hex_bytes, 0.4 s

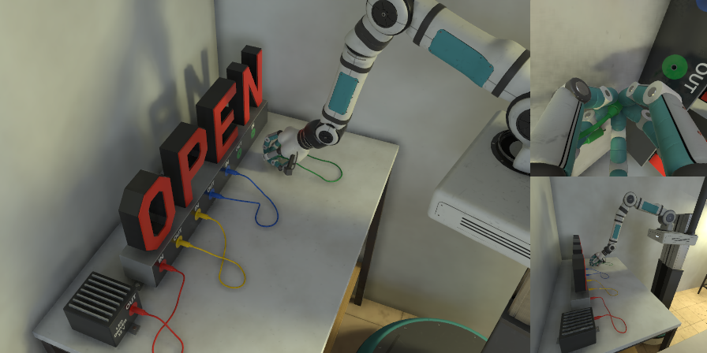R 16 1087 1212, -63 69 36, -20 -59 78, 9, tips 0 -15 144, 12 -4 143, 7 9 143, -7 9 143, -13 -4 144. Base. Camera 1117, 0 70 72, 100 0 0

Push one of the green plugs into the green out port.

82282B7D97EC81E80EFFF8008307E47BD8137C97D27C07C68287CE7D48428167C9800800800
